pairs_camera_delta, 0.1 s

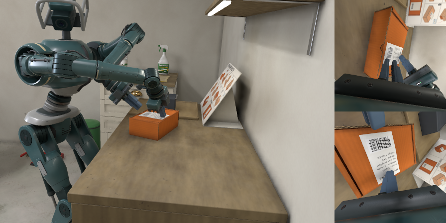R -19 11 1243, 19 65 74, 37 -74 56, 0. L -127 -25 1271, 75 65 12, 62 -64 -45, 9. Base. Camera 449, 5 -96 -28

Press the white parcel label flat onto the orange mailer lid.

R: position x=+0 y=+5 z=+1 rotation rx=-0.2 ry=-0.1 rz=+0.3 grip=+1 | L: position x=+1 y=+1 z=+0 grip=+1 | base forward=+0 left=+0 turn_left=+0.0
